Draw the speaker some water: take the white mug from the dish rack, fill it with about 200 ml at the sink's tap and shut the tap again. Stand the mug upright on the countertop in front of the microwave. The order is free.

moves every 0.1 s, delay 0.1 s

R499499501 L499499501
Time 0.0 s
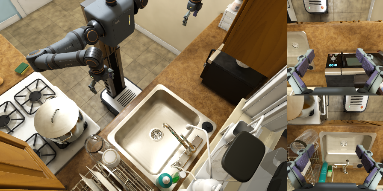C562 R445705373500600500566500575106e371677391 L572706497500600500566500575106e524632560

hold
L499501502499500500500
L500503502498501501500
L500506502497501503500
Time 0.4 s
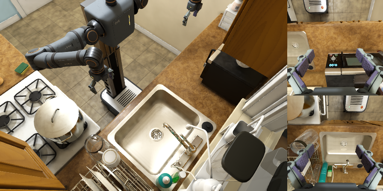C562 R445705373500600500566500575106e371675392 L572706497500600499566501575106e525632561

L500509502496502504500
R499500502 L500512501495503505500
L500515501493503506500
L499518500492504507500
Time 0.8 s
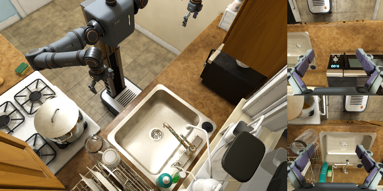C562 R445705373500600500566500575106e371676391 L572710497494600494568509573106e529638566

L498521499490504507500
L497524497489505508500
L496527495488505508500
L494530493488505509500
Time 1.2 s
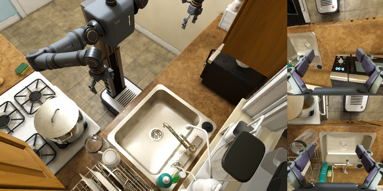C562 R445705374500600500566500575106e371676391 L572718495484597482570524567106e537654574

L492532490487505510500
L490533487486505510500
L487533484484505510500
L485533481484504510500e510582508
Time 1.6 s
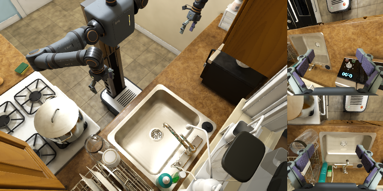C562 R445705373500600500566500575106e371676391 L569729491471590468570543557106e543675579

L482532478483503511500e505584502
Re501503499 L481531475484501512500
L479529472485499513500
L478526469486497514500
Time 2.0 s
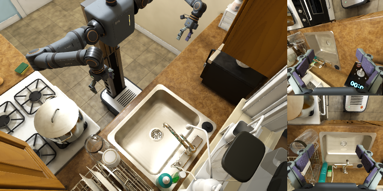C562 R446705374500600500566500575106e371676391 L564740482458577452564562545106e544704578

L477524467487496514500
L476520466487496515500
L475517465488496515500
L474514465488496514500
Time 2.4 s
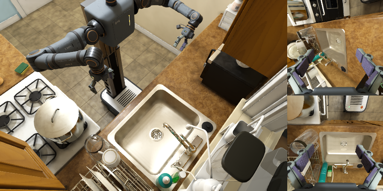C562 R445705373500600500566500575106e371676391 L556748471448561439549579537106e539728571

L474511466489497513500
L475508468490497512500
L476505470491498512500
L478502472493498511500
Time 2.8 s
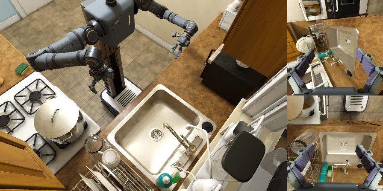C562 R445705373500600500566500575106e371676391 L547752459443544431535589528106e530744560

L480501475494498510500
L483499479495499508500
L486499484495499507500
L489498488496500505500
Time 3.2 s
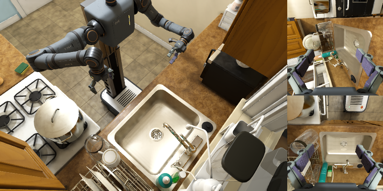C562 R445705373500600500566500575106e371676391 L541752451439533428525594522106e524753551

L492498492
L495498496499500502500
hold
hold
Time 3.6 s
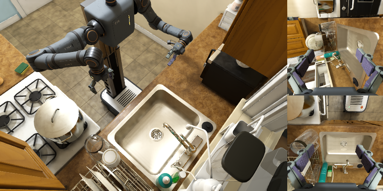C562 R445705373500600500566500575106e371676391 L539752448439530427522595521106e521755548

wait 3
L500499502
L499499503
hold
hold
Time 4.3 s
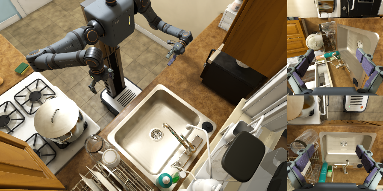C562 R445705373500600500566500575106e371676391 L539752449439530427521595521106e521755549

hold
hold
R500500500 L500499501
R504502496499501497500
R513506488498503493500
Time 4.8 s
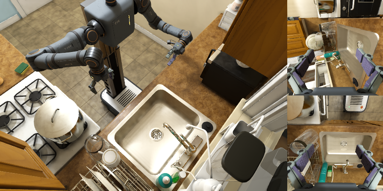C562 R446706373500600500566500575106e371675391 L539752449439530427521595521106e521755549

R526510478497505487500e510537486
R537516468496508482500e514540485
R547520461495510478500e521553483
R554522458495513475500e526561484
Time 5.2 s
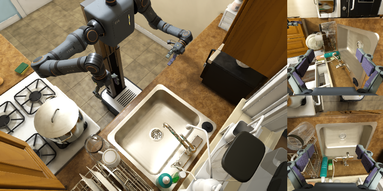C562 R456711363518598496571490570106e375689386 L539752449439530427521595521106e521755549

R557522457496514474500e532562487
R557522460497515475500
R552522465498514478500
R544520472498513482500
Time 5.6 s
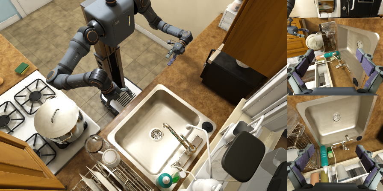C562 R475719349543589488576471558106e386710383 L539752448439530427522595521106e522755549

R534515480499511486500
R522509488499507491500
R511504495499504495500
hold
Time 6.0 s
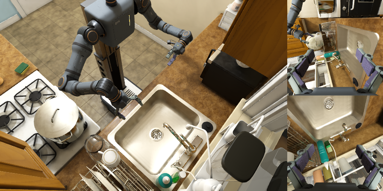C562 R485723343553583484577461551106e393719383 L539752449439530427521595521106e522755549

hold
hold
hold
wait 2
R499499502
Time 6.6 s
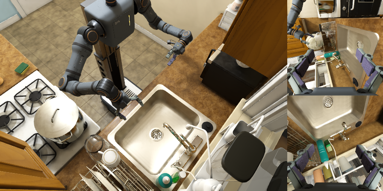C562 R485723343553583483577461551106e393719383 L539752449439530427521595521106e522755549

R498498503
hold
hold
hold
hold
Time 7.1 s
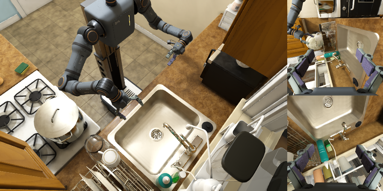C562 R485723343553583483577461551106e392719383 L539752449439530427521595521106e522755549

R495499491497504501488
R490500480494507503500
R483499468490511505500
R480499463488513506500
R477497460487515507500
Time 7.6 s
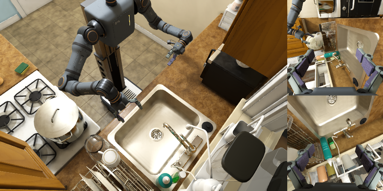C562 R482723336548583473582467547097e392719383 L539752449439530427521595520106e522755549

R475496461487516507500
R473494462487516507500
R472493464486516507500
R470492466486515508500
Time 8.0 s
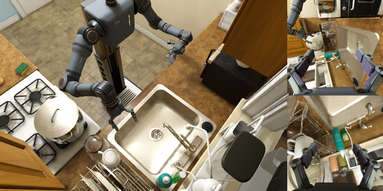C562 R474722322535581453592480535094e393719383 L539752449439530427521595521106e522755549

R469491468487515508500
R469490471488515507500
R470489473489515507500
R473489478489514506500
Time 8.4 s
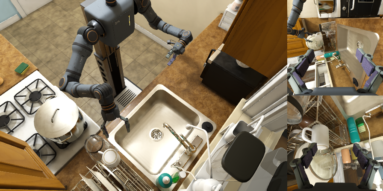C562 R464720311519575437598492521094e394719383 L539752449439530427521595521106e522755549

R476489482491512506500
R484492490
R491495496497504502500
hold
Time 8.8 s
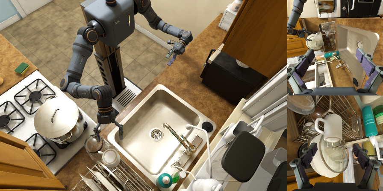C562 R457717305507570429600500509094e395720383 L539752449439530427521595521106e522755549

hold
hold
R499508492501494500500
R498517481503489501500
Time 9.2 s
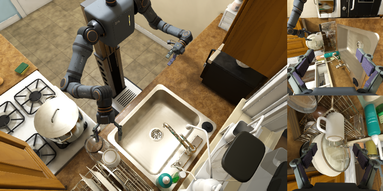C562 R456717304507570429600500509094e395720383 L539752449439530427521595521106e522755549

R497526471505486501500
R498529467505486501500
R501530469504490500500
R503527473502493500500
